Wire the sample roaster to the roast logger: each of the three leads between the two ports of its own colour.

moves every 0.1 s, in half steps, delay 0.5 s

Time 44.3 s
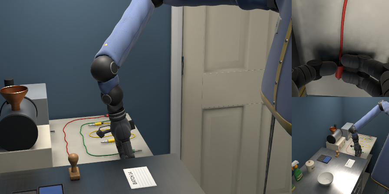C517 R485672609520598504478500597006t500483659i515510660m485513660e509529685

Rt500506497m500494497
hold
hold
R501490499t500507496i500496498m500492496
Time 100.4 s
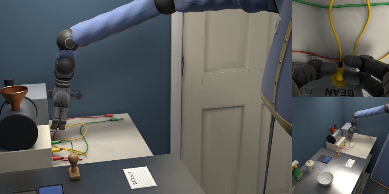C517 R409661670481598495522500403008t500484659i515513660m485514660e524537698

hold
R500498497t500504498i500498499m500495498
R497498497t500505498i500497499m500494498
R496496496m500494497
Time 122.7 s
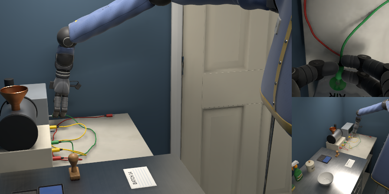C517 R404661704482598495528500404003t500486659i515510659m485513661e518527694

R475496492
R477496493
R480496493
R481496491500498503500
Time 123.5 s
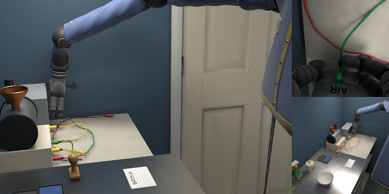C517 R399661704483598495528500404004t500486659i515511658m485513661e513529689

R508496500
R504496496
hold
hold
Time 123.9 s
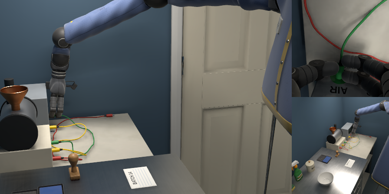C517 R399661704483598495528500404004t500486659i515511658m485513661e513529689

R501496496t500518487i500488494m500483490
R501496496t500508493i500498498m500493495
R501496496t500495498i500508501m500506498
Rt500490501i500512502m500510499
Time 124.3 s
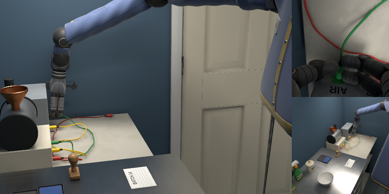C517 R400661704482598495529500404004t500486659i515511658m485513661e515529691

Rt500489502i500513503m500511500
Rt500493501i500507502m500507501
Rt500498499m500502500
R506494500
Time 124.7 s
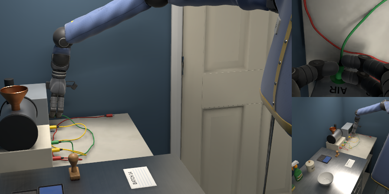C517 R400661704482598495529500404004t500485659i515511658m485513661e515529691

R514482502
R530470505501504501500i500500499
R552462511505522507500
R570460517509540511500e580478569
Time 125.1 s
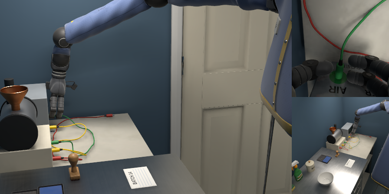C517 R399661703482598495529500404025t500475660i515523660m485523660e515529690

R579464522511554518500e598486574
R578470521513564528500e606498570
R579480522509572532500e609512565
R582484528499580534500e601514552
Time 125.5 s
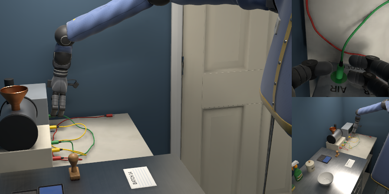C517 R402659704481598495528501404026t500475658i515523660m485523660e518526694

R587492535486584528500
R587496543468586517500
R585502549458580508500
R574506552459568501500
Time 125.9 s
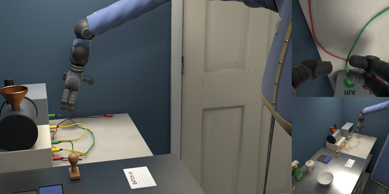C517 R417652709470595512491510401025t500475658i515523660m485523660e540522710

R561510549467554498500
R542512540480536498500
R524510527492522500500
R511502512
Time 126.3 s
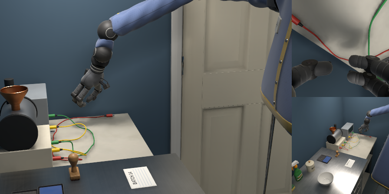C517 R432650716463589525441498419025t500475658i515523660m485523660e561525721

hold
hold
hold
R501508501
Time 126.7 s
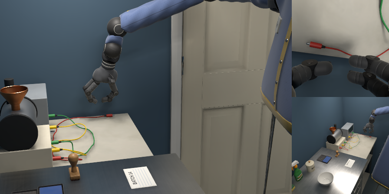C517 R447653727471595515411480459025t500475658i515523660m485523660e571527724

R500522506504500501500e481506494
R499538513509500502500e477508493
R500546518513502504500
R501552517513502504500
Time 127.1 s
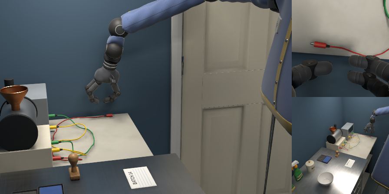C517 R448654729472595516409479463025t500475658i515523660m485523660e572527724

R500548508507500504500
R503540503
R504524498503500503500
R506508487
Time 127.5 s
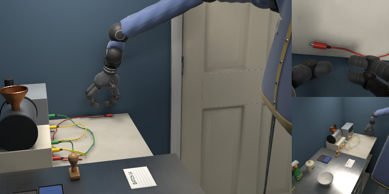C517 R448660732471594519410480462025t500475658i515523660m485523660e570527724

R508500475
R508496470500500500500
R507496468
R507496468
